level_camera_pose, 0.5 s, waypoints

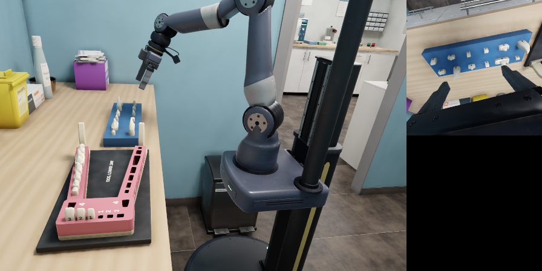R -216 279 1046, -40 91 -12, 30 1 -95, 110. Base. Camera 453, 3 42 91, 100 -8 0
R446570511460591488530501405110 B500500500

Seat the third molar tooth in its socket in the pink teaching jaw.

R445570509461592491517498402070
